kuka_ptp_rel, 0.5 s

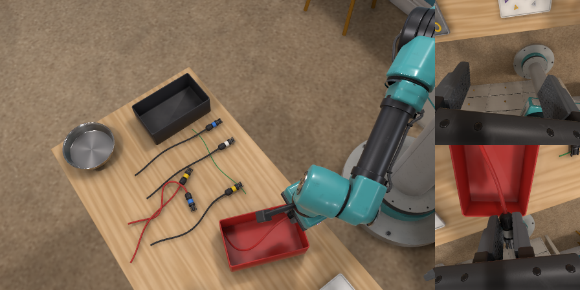R joints -36 72 53 -27 69 38, 720 184 141, 9 -12 -99, 18 -97 14, 16. L joints 8 20 92 -22 66 1, 573 463 318, 0 0 -100, 0 -100 0, 94. Camera 943 425 1084, -10 -44 -89, -95 31 -5

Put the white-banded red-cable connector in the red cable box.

R: PTP_REL {A1 1.49, A2 5.18, A3 -5.63, A4 -0.74, A5 -0.64, A6 -14.09}
R: GRIP(0.0)
